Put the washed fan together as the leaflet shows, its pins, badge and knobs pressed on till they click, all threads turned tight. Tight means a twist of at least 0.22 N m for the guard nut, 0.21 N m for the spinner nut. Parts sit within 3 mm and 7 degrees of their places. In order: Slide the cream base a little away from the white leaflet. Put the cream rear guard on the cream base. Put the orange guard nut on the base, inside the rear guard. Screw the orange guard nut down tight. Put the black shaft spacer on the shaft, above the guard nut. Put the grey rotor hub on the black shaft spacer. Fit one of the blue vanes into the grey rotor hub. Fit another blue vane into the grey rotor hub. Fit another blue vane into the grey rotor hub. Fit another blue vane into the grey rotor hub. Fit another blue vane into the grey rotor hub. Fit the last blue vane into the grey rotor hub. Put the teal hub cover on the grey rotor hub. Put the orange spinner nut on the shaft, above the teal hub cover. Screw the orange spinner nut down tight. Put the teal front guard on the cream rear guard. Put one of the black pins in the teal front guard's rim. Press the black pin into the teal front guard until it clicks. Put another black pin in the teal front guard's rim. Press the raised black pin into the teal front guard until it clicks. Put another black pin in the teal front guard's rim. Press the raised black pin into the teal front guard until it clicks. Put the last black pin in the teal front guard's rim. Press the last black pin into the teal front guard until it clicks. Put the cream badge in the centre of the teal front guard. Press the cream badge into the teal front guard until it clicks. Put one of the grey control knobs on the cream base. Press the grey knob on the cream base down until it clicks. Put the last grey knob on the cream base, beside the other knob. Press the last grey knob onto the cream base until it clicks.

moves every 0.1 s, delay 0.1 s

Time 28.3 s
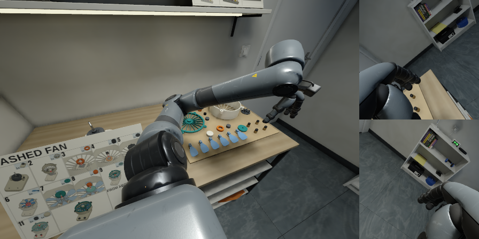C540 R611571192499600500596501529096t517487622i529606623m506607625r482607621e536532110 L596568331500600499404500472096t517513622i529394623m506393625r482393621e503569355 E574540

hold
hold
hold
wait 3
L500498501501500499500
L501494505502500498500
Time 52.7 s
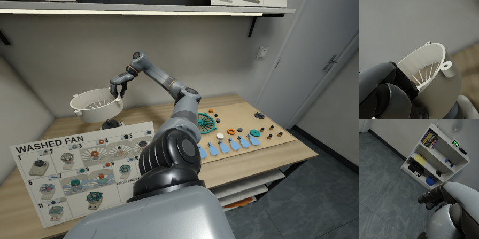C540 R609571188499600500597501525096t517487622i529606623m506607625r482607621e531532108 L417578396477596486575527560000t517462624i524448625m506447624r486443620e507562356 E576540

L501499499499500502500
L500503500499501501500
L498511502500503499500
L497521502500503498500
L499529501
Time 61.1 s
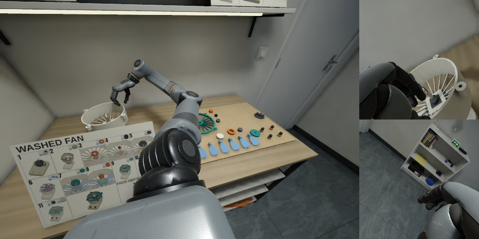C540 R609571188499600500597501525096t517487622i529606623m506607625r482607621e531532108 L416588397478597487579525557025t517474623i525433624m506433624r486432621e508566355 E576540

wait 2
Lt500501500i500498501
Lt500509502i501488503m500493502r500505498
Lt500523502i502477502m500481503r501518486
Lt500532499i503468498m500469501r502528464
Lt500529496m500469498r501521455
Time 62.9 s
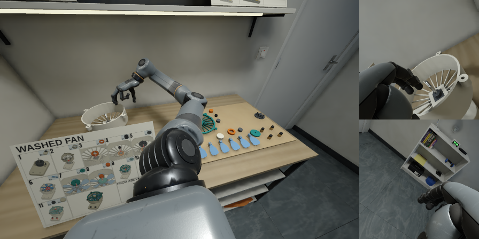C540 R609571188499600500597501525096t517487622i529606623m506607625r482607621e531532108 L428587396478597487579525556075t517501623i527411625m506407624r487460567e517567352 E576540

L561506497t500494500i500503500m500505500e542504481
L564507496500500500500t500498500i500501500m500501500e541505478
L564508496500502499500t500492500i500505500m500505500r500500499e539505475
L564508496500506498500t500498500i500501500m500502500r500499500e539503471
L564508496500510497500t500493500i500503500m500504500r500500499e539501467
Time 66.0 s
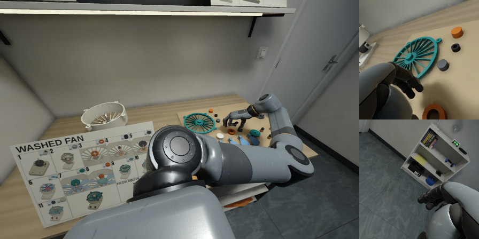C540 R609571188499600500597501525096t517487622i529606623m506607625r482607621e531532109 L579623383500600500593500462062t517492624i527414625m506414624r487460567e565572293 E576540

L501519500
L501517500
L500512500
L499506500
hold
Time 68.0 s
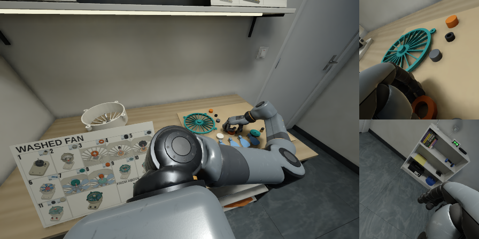C540 R609571188499600500597501525096t517487622i529606623m506607625r482607621e531532108 L579632383501600500593499462040t517483624i526426625m506427624r487460566e564576293 E576540

Lt501493499i500503499m500503499r500500497
Lr500500497
Lt500493499r500500497
Li500504500r500500497
Lt500492499m500504499r500500497
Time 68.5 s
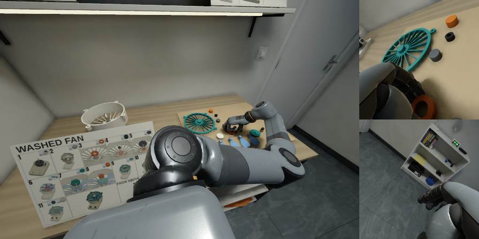C540 R609571188499600500597501525096t517487622i529606623m506607625r482607621e531532108 L579632383501600500593499462040t517483623i526426624m506427624r487460561e564576293 E576540

L500498501t500490499i500505500m500505499
L500490502r500499497
L498480504t501490499i500506499m500506499
L490469510e504485502
L480460516500501500500r500499499
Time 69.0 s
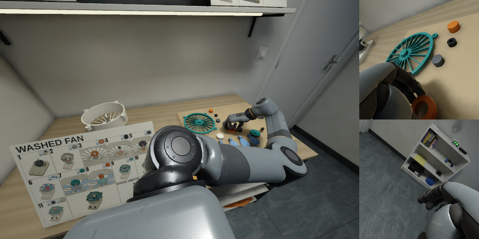C540 R609571188499600500597501525096t517487622i529606623m506607625r482607621e531532108 L578624386501600500593499462039t517483624i526427625m506427625r487459557e565572294 E576540

L465459518
L453463517500502500500
L445469515500504500500t501489498r500499500e502492500
L441475512500504500500e502492501
L439479509500505500500e501495503
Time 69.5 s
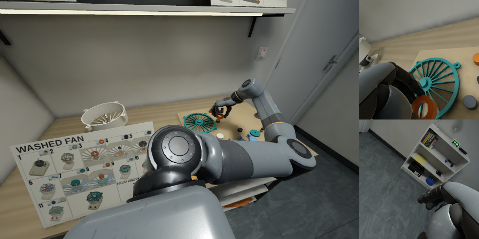C540 R609571188499600500597501525096t517487622i529606623m506607625r482607621e531532108 L553605394501600500591499458039t517483623i526427625m506427625r486457557e566567295 E576540

L438482508500505500500e500496506
L437484506500505501500e499495510
L436487504499505501500e498495515
L435488503500505501500e498492517
L435489502500506500500
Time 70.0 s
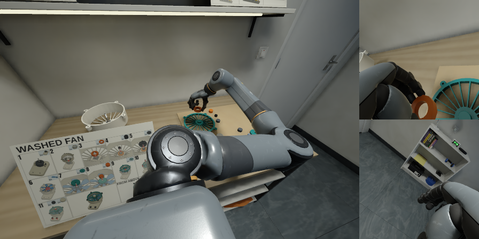C540 R609571188499600500597501525096t517487622i529606623m506607625r482607621e531532108 L518597397501600499586499449039t517483623i526427625m506427625r486457557e566563301 E576540

L436489500500506500500
L436490499500505500500
L436491498500505501500e489485532
L436492497500505501500e487480533
L436492495500505500500
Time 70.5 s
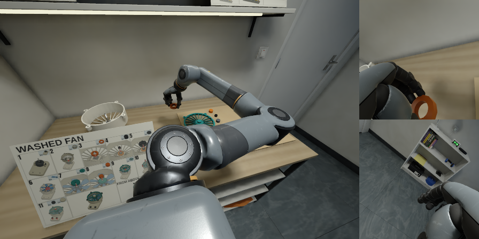C540 R609571188499600500597501525096t517487622i529606623m506607625r482607621e531532108 L483592396501600498580498440039t517483623i526427625m506427625r486457557e560555318 E576540

L435492494500506500500
L435493493501505500500
L435493493501503501500
L435493492500502501500e461481537
L436494490
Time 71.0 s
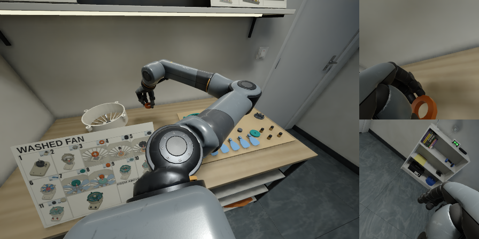C540 R609571188499600500597501525096t517487622i529606623m506607625r482607621e531532108 L448588392501600498576498435039t517483623i526427625m506427625r486457557e543544339 E576540

L436495489500501500500
L436495489
L435497487
L437499486
L441502486
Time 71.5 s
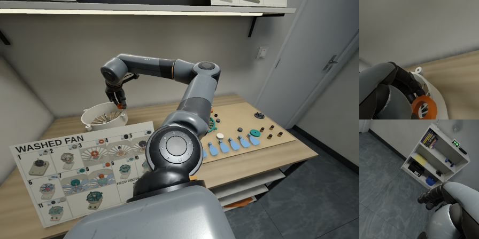C540 R609571188499600500597501525096t517487622i529606623m506607625r482607621e531532108 L414586386501600497575497434039t517483623i526427625m506427625r486457557e514537353 E576540

L447505487
L463510491
L479513495501500501500
L492509499
hold
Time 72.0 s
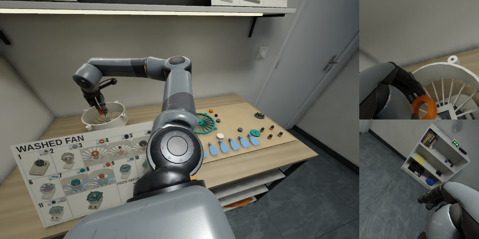C540 R609571188499600500597501525096t517487622i529606623m506607625r482607621e531532108 L396590381501600498575498434039t517483623i526427625m506427625r486457557e497534355 E576540

L501500501
hold
L500501500
L501508500499500501500
L501516500
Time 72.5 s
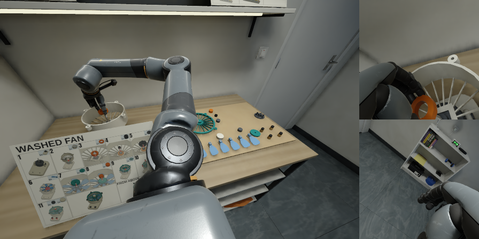C540 R609571188499600500597501525096t517487622i529606623m506607625r482607621e531532109 L396592381500600498575499434039t517483623i526427625m506427625r486457557e497535355 E576540

L501524500499500501500
L500529500
L500526500
L500520500
L501514500
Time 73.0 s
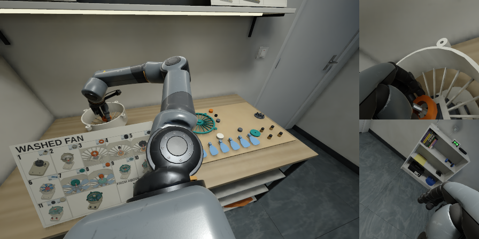C540 R609571188499600500597501525096t517487622i529606623m506607625r482607621e531532108 L396604381499600497575499434039t517483623i526427625m506427625r486457557e496535355 E576540

L501510500
L500508500
L500507500
L500505500
hold
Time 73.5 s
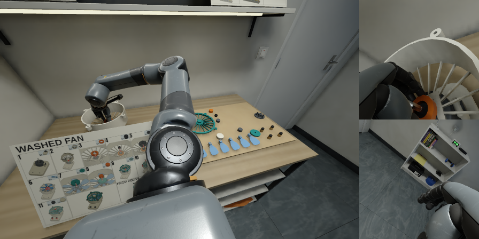C540 R609571188499600500597501525096t517487622i529606623m506607625r482607621e531532108 L396609381499600497575499434039t517483623i526427625m506427624r486457557e495535355 E576540

Lt502489499
hold
L500501500500502499500
L500500500502510499500
L500500500504521499500
L500500500503537499500
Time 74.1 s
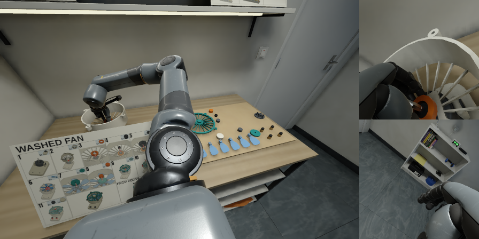C540 R609571188499600500597501525096t517487622i529606623m506607625r482607621e531532108 L396609381499600499564500423039t517483624i526427625m506427624r486457557e490534354 E576540

L500500500501549499500
L500500500501555499500
L500500500501556499500
L500500500501556500500
L500500499501553500500t500491499i500504499m500504499
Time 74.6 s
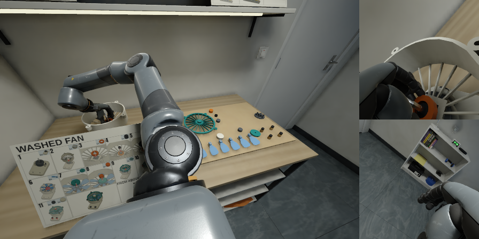C540 R609571188499600500597501525096t517487622i529606623m506607625r482607621e531532109 L396609382500600500472500404039t518483624i526427625m506428625r486457557e465532347 E576540

L500499499501542500500t500497500i500501500m500501500
L499499499501527499500t500501500i500499500m500499500
L500498499500504500500t500502500i500499500m500499500
L500497500500483500500t500502500i500498500m500498500
L501498501500464500500t500503500i500498500m500498500
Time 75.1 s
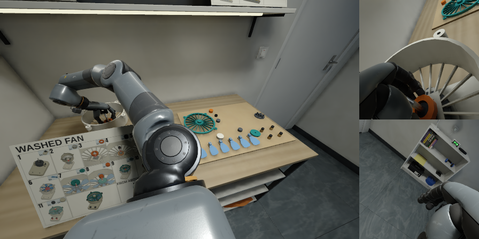C540 R609571188499600500597501525096t517487622i529606623m506607625r482607621e531532108 L396608381500600500444500417043t518485624i526425625m506425625r486457557e457534343 E576540

L501499501499451500500t500504500i500496500m500496500
L500500500499445500500t500504500
L500500500499444500500t500501500i500497500m500497500r500501504
L500500500499445501500t500499500r500501505
L500500500499447501500t499495500i500503500m500504500r500502509e551507512
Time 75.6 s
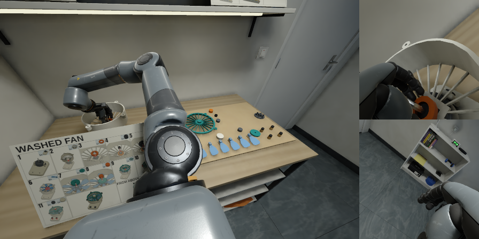C540 R609571188499600500597501525096t517487622i529606623m506607625r482607621e531532108 L396608381501600500537500407051t518488624i527420625m506421625r487458560e482532353 E576540

L500500500500457501500t499494500i500505500m500506500r500502507
L499500500500472501500t499495500i500505500
L499500501499495500500t500495500i499505500m500501500
L500500501499517500500t501500500i499505500
L500501500500536500500i500501500m500502500
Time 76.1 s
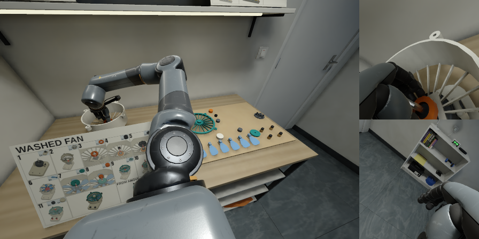C540 R609571188499600500597501525096t517487622i529606623m506607625r482607621e531532108 L396608381500600500564500423042t517484624i526426625m506425625r487460567e490534354 E576540

L500501500501549500500t500495499i500502499m500504499r500500499
L500500500501555500500t500490498i500504499m500506498r500500497
L500500500501556499500t500488498i500506499m500506498
L500499499501556499500r500500497
L500499499501554499500t500492499i500504499m500504499
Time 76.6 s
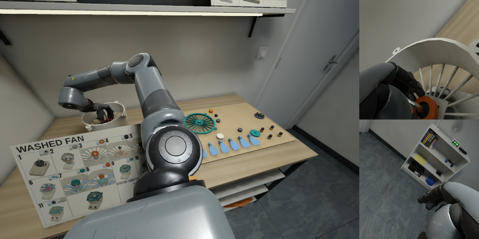C540 R609571188499600500597501525096t517487622i529606623m506607625r482607621e531532108 L396609382500600500472500404040t517483623i526426625m506427625r487460564e464532347 E576540

L500499499501543500500t500497500i500501500m500501500r500500501
L500499498501528500500t500501500i500499500m500499500
L500499499500505500500t500502500i500499500m500499500
L500499500500484500500t500502500i500498500m500498500
L500499500500465500500t500503500i500498500m500498500
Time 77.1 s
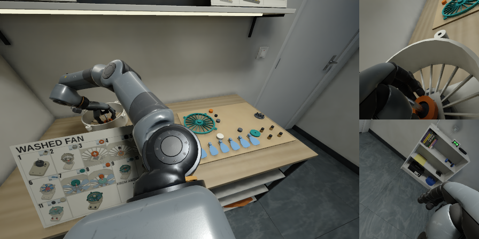C540 R609571188499600500597501525096t517487622i529606623m506607625r482607621e531532108 L396609381500600500444500417043t517484623i526424625m506425625r487460565e457534343 E576540

L501500500500451500500t500503500i500497500m500497500
L500500500499446500500t500501500i500497500m500496500r500500501
L500500501499445500500
L500500501499445500500r500500501e554505516
L500501500499447500500t500496500i500503500m500504500r500500501
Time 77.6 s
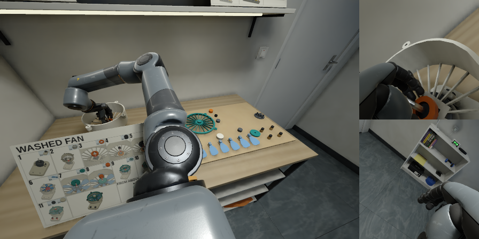C540 R609571188499600500597501525096t517487622i529606623m506607625r482607621e531532108 L396608382501600500537500407049t517486623i526421625m506420625r487460566e482533353 E576540

L500501500499457501500t500494500i500505500m500506500r500500501
L500500501500471501500
L500500501500495501500t500501500i500505500m500506500
L500501501499517500500t500501500i500501500m500506500
L500501500500536500500t500497500i500502500m500502499
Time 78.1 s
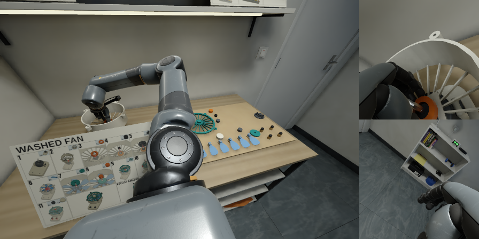C540 R609571188499600500597501525096t517487622i529606623m506607625r482607621e531532108 L395608382500600500564500423042t517485624i526426625m506427625r487460566e490534354 E576540

L500500499500549500500t500491499i500502500m500501499r500500498
L500499500501555500500t500486498i500504499m500503498r500500497
L500499500501556499500t500488498
L500500500501556499500t500488498i500506499m500505499r500500497
L499499500501554499500t500491499i500504499m500504499
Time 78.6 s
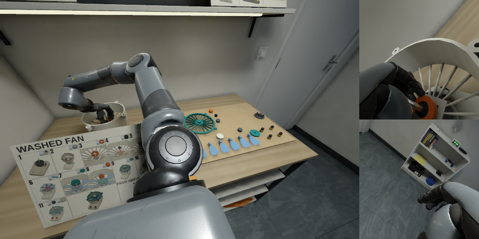C540 R609571188499600500597501525096t517487622i529606623m506607625r482607621e531532109 L396609381500600499473499404039t517482623i526426625m506427625r487460563e465532347 E576540

L499499500501544500500t500497500i500501500m500501500r500500501
L499499500501529500500t500501500i500499500m500499500
L500499500501506500500t499502500i500499500m500499500
L500499500500484500500t499502500i500498500m500498500
L500499501499464500500t499502500i500498500m500497500
